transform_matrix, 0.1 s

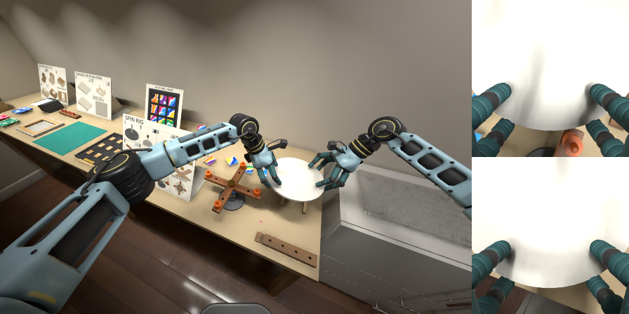R 498 -297 187, 3 50 -87, 100 -5 1, 71, tips 19 -43 131, 19 43 131, -19 43 131, -19 -44 131. L 507 -131 187, -3 -49 -87, -100 5 0, 70, tips 19 43 131, 19 -43 131, -19 -43 131, -19 43 131. Base. Head 0 43. Camera 137 -3 616, 73 0 -68, 0 -100 0
right matrix: 0.041 0.999 0.031 0.498 0.867 -0.051 0.496 -0.297 0.497 0.007 -0.868 0.187; gripper: 0.071; thumb: 0.019 -0.043 0.131; index: 0.019 0.043 0.131; middle: -0.019 0.043 0.131; ring: -0.019 -0.044 0.131
left matrix: -0.048 -0.999 -0.026 0.507 -0.869 0.054 -0.492 -0.131 0.492 -0.001 -0.870 0.187; gripper: 0.070; thumb: 0.019 0.043 0.131; index: 0.019 -0.043 0.131; middle: -0.019 -0.043 0.131; ring: -0.019 0.043 0.131
base: 0.000 0.000 0.000
head: 0.001 0.750

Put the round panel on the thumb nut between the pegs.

right matrix: 0.040 0.999 0.031 0.499 0.865 -0.050 0.499 -0.294 0.500 0.007 -0.866 0.187; gripper: 0.070; thumb: 0.019 -0.044 0.132; middle: -0.019 0.039 0.131; ring: -0.019 -0.039 0.131
left matrix: -0.050 -0.998 -0.026 0.507 -0.867 0.056 -0.496 -0.133 0.497 -0.002 -0.868 0.187; middle: -0.019 -0.037 0.132; ring: -0.019 0.038 0.131
base: -0.001 0.003 0.019
